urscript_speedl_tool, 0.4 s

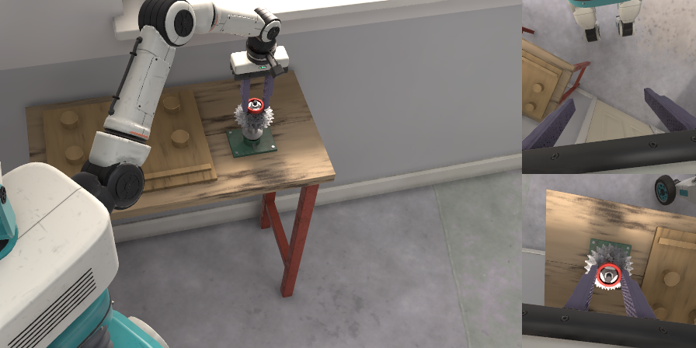R 77 1252 1151, 0 100 0, -96 0 -28, 43. L -575 1009 755, 0 100 0, -61 0 -79, 128. Camera 1403, 6 80 60, 100 -7 0

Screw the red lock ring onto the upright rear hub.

speedl(in_tool([0.000, 0.001, 0.000, 0.00, 0.00, 0.12]), a=5) # right
rq_move(140) # right
speedl(in_tool([0.000, 0.000, 0.000, 0.00, 0.00, 0.00]), a=5) # left
rq_move(0) # left
